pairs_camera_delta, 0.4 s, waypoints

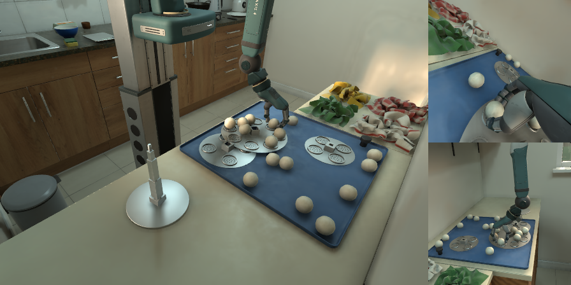R 227 -78 902, 3 76 65, 77 39 -50, 34, tips 15 20 124, 22 70 125, 4 69 125. Base. Camera 494, 3 -81 -59

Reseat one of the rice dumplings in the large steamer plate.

position x=+0 y=-2 z=-1 rotation rx=+0.1 ry=+0.2 rz=-0.2 grip=-15 thumb thumb_x=+0 thumb_y=+3 thumb_z=-1 index index_x=+0 index_y=-2 index_z=+0 middle middle_x=+0 middle_y=-1 middle_z=-1 | base forward=+0 left=+0 turn_left=-0.1
